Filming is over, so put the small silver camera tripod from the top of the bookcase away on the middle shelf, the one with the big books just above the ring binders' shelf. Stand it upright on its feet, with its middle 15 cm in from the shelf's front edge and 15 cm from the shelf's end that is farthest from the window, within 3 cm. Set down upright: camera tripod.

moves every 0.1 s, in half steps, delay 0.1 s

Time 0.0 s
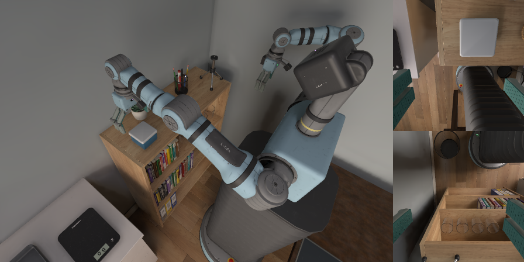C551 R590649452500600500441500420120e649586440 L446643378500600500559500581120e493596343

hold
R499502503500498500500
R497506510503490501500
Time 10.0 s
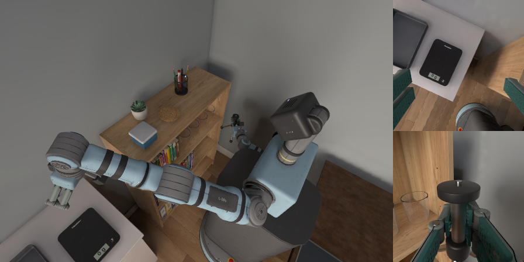C551 R574743476488512599599500512016e630734385 L416642312462592510520497598120e491617302

R500546500e502544499 L502548499e498546501
R499546498e502546499 L502548499e500546500
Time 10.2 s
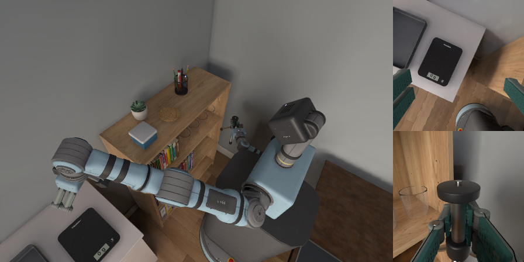C551 R574748476488512599599500512016e630739385 L416647312462592510520497598120e491622302

R499538498e502544499 L502540499e502544499
R502532499e503542501 L502532499e499544503
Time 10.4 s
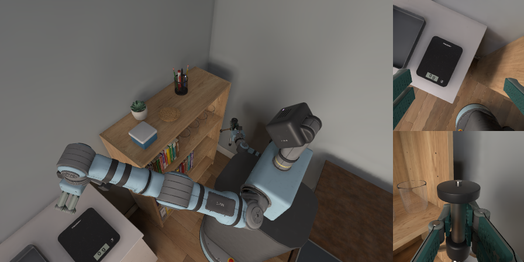C551 R574753476488512599599500512016e630744385 L416652312462592510520497598120e491627302

R502522499e503530503 L502522499e499532503
Re503512501 L500512500e498514501
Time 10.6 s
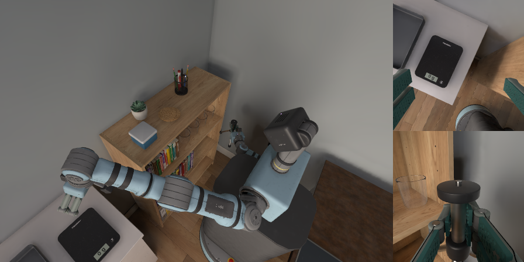C551 R574756476488512599599500512016e630749385 L416655312461592510520497598120e491632302

Le500502500
hold
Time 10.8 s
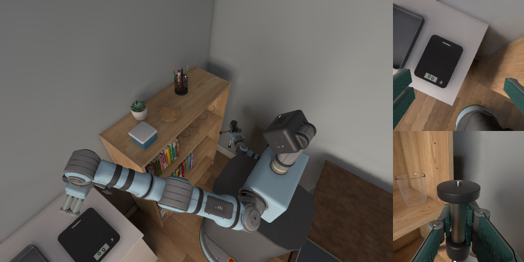C551 R574757476488512599599500512016e630750386 L416657312461591510520497598120e491634302

R500502500
hold
hold
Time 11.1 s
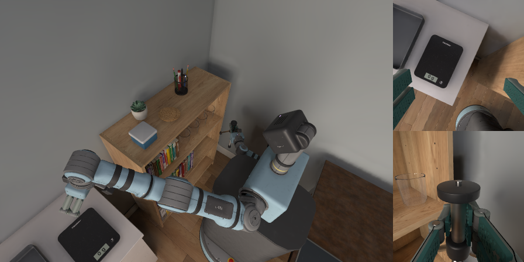C551 R574757476489512599599500512016e630750385 L416657312461591510520497598120e491633302

R500504500 L500504500e500504500
R500512500e503512501 L500510500e500512500
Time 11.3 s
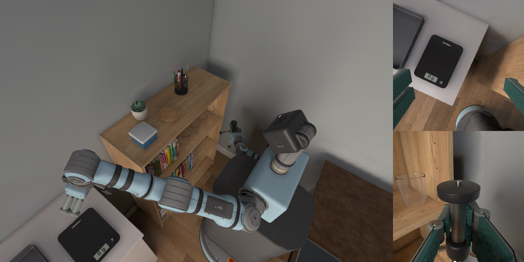C551 R574757476489512599599500512016e630750386 L416657312461591510520497598120e491633302

R500522500e503522501 L500522500e500522500
R500530500e503532501 L500532500e502532499
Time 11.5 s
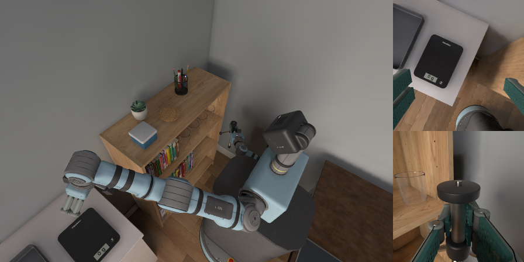C551 R574759476488512599599500512016e630751386 L416658312461591510520497598120e491634302

R500540500e502540499 L502542499e503536497
R500550500e502544499 L501550497e501542497
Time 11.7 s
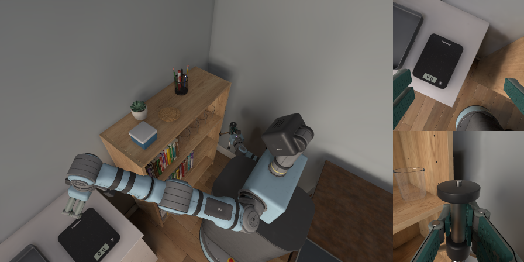C551 R574763476488512599599500512016e630754386 L416662312461591510520497598120e491637302

R499556498e501546497 L501556497e499548498
R499552498e502546499 L500552500e498548501
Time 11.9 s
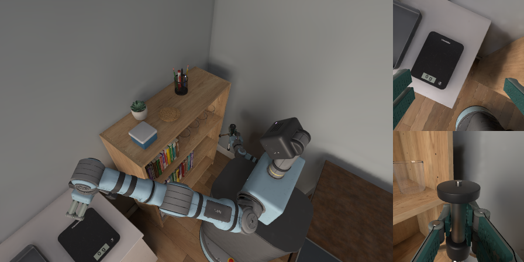C551 R574768476488512599599500512016e630759386 L416667312461592510520497598120e491642302

R500550500e502546499 L502550499e498548501
R500546500e503546501 L502548499e500548500
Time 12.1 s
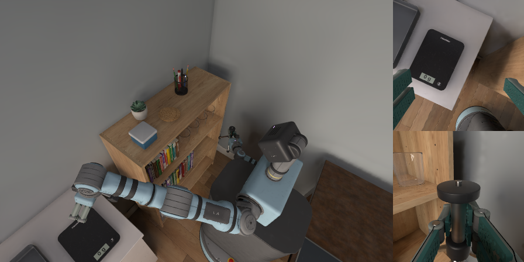C551 R574774476488512599599500512016e630764385 L416673312462592510520497598120e491647302

R500546500e502546499 L502548499e498548501
R502548499e502546499 L502550499e498548501
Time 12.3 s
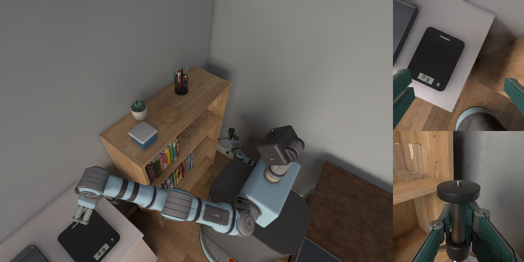C551 R574779476488512599599500512016e630769385 L416678312462592510520497598120e491652302

R500548500e502546499 L502550499e500548500
R500546500e502546499 L502548499e500546500
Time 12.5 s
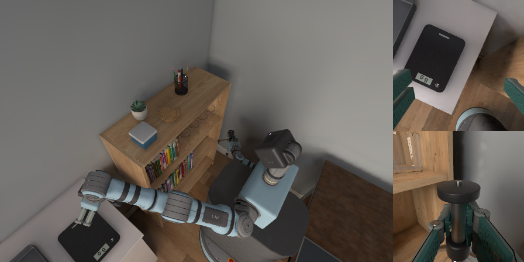C551 R574784476488512599599500512016e630774385 L416683312462592510520497598120e491657302

R500546500e502546499 L503548501e500548500
R500550500e502546499 L502550499e498548501
